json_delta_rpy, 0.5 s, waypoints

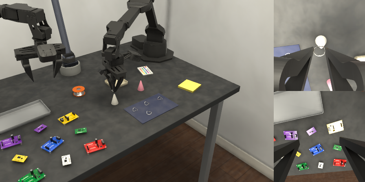R 353 -199 193, -3 -7 -100, 3 100 -7, 66. L 369 53 74, 0 0 -100, -100 8 0, 20. Camera 1190 -355 625, -72 45 -53, 53 85 0

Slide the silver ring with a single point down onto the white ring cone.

{"right": {"position": {"x": 0.0, "y": 0.1, "z": 0.0}, "rotation": {"roll": -0.1, "pitch": 0.0, "yaw": 0.0}}, "left": {"position": {"x": -1.8, "y": 1.4, "z": -14.2}, "rotation": {"roll": -0.2, "pitch": -0.2, "yaw": -0.1}, "grip": 0.26}}
